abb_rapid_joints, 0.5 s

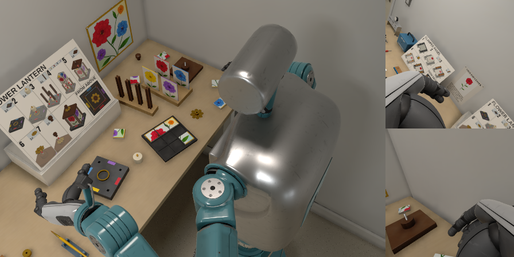R joints -15 17 35 102 50 -37 36, 410 -487 76, 67 43 -60, 54 -84 0, 40, tips 15 9 124, 15 85 125, 7 44 74. L joints 88 125 -41 126 114 -60 103, 317 429 575, 69 -64 -33, -55 -76 34, 96, tips 15 12 123, 21 -106 124, 4 -106 125. Torso joints 383. Base. Camera -139 600 1279, 34 -50 -80, -84 -54 -2
T_ROB_R: MoveAbsJ [-15.0,16.8,34.7,102.0,49.9,-37.2,36.2], vmax, fine, tool0;
T_ROB_R: g_MoveTo 40.1;
T_ROB_R: Set_thumb [15.2,9.0,124.3];
T_ROB_R: Set_index [14.8,84.6,125.3];
T_ROB_R: Set_middle [6.5,43.6,74.0];
T_ROB_L: MoveAbsJ [88.4,125.4,-40.8,126.2,114.4,-60.4,102.8], vmax, fine, tool0;
T_ROB_L: g_MoveTo 96.0;
T_ROB_L: Set_thumb [15.1,11.9,123.1];
T_ROB_L: Set_index [21.2,-105.6,124.3];
T_ROB_L: Set_middle [4.1,-106.1,125.3];
Set_torso [383.3];
Set_base [0.0,0.0,0.0];

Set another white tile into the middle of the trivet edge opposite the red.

T_ROB_R: MoveAbsJ [-9.1,17.7,28.0,87.7,53.5,-27.9,28.7], vmax, fine, tool0;
T_ROB_R: g_MoveTo 40.5;
T_ROB_R: Set_thumb [15.2,9.4,124.3];
T_ROB_R: Set_index [14.9,84.8,125.3];
T_ROB_R: Set_middle [6.6,43.7,73.7];
Set_base [0.1,0.0,0.0];
